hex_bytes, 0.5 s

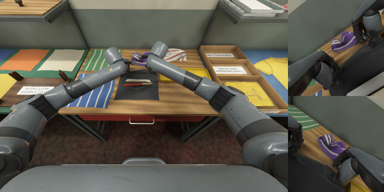R 39 499 585, -9 100 0, 0 0 100, 19, tips 17 29 124, 25 64 125, 6 65 124, -14 65 121. L -114 508 551, 7 100 1, 0 1 -100, 21, tips 17 -28 124, 25 -65 125, 6 -66 124, -14 -65 121. Base. Head 0 55. Camera 1305, 0 82 57, 100 0 0

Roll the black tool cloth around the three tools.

800800800800800800CC88008008008008008008008008008008008008027D4807800800800AAA7FF84D7FF8037DE7F98007D18077FC7D8800800800800800800
